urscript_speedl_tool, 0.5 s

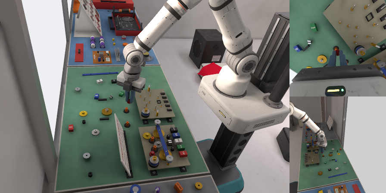R 2 658 780, 0 100 0, 92 0 -39, 11. Base. Camera 730, 7 63 77, 99 -10 0

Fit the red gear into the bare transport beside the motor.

speedl(in_tool([0.037, 0.119, 0.007, 0.00, 0.01, -0.37]), a=5)
rq_move(255)
set_base([0.000, 0.000, 0.000])
